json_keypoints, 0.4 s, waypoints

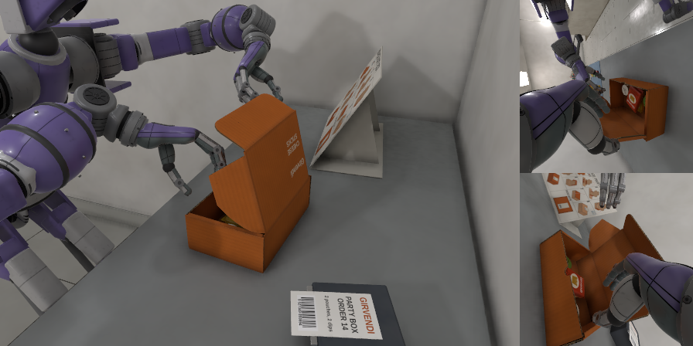R 482 -56 985, 53 -10 -84, 68 65 35, 50, tips 15 14 125, 21 79 125, 4 80 125, -12 80 122. L 528 187 1070, 70 -33 -63, 50 86 11, 50, tips 15 -15 124, 21 -79 125, 4 -79 125, -13 -80 122. Base. Camera 794 -613 1336, -29 83 -47, 94 34 0
{"right": {"points": [418.6, -44.5, 1086.4, 458.1, -78.7, 972.8, 505.5, -33.3, 997.3], "thumb": [14.8, 14.3, 124.9], "index": [21.0, 79.0, 125.1], "middle": [3.8, 79.7, 124.9], "ring": [-12.4, 79.6, 121.8]}, "left": {"points": [443.7, 226.7, 1145.0, 545.7, 216.9, 1073.6, 510.8, 157.1, 1065.9], "thumb": [14.7, -14.6, 124.2], "index": [21.3, -79.4, 125.2], "middle": [3.8, -79.2, 125.4], "ring": [-12.6, -79.8, 121.5]}, "base": [0.0, 0.0, 0.000]}

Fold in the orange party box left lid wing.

{"right": {"points": [407.4, -76.3, 1095.5, 474.4, -115.4, 997.4, 498.8, -51.4, 1013.9], "thumb": [14.9, 13.8, 124.4], "index": [21.0, 79.0, 125.0], "middle": [3.8, 79.8, 124.8], "ring": [-12.3, 79.7, 121.9]}, "left": {"points": [455.2, 225.0, 1141.4, 557.4, 212.5, 1070.8, 521.0, 153.8, 1062.7], "thumb": [14.6, -14.3, 124.3], "index": [21.3, -79.6, 125.2], "middle": [3.9, -79.3, 125.4], "ring": [-12.6, -79.9, 121.5]}}
